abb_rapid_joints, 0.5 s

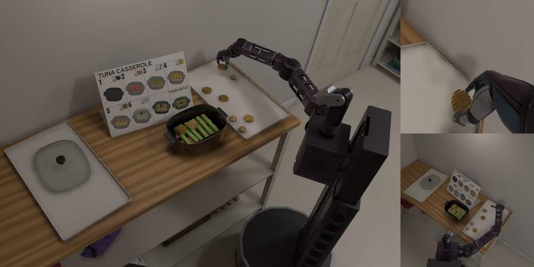R joints 94 56 -90 50 72 -60 30, 618 -494 70, 1 -1 -100, 86 -51 1, 33, tips 13 6 104, 13 65 106, 5 37 58, -9 34 51, -18 34 47. Torso joints 569. Base. Camera 209 1154 1398, 19 -64 -74, -93 -35 6
MoveAbsJ [93.7,55.5,-90.4,50.4,71.9,-59.7,30.2], vmax, fine, tool0;
g_MoveTo 32.9;
Set_thumb [12.5,5.7,104.4];
Set_index [12.7,65.3,105.6];
Set_middle [5.4,37.1,57.9];
Set_ring [-8.5,34.2,51.3];
Set_little [-18.3,33.5,46.5];
Set_torso [569.4];
Set_base [0.0,0.0,0.0];

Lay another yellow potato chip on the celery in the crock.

MoveAbsJ [102.4,58.4,-94.7,76.9,71.9,-67.0,39.8], vmax, fine, tool0;
g_MoveTo 17.9;
Set_thumb [12.6,9.3,104.4];
Set_index [13.0,61.3,105.3];
Set_middle [5.4,37.0,59.1];
Set_ring [-8.5,34.7,52.4];
Set_little [-17.3,33.6,47.4];
Set_torso [563.0];
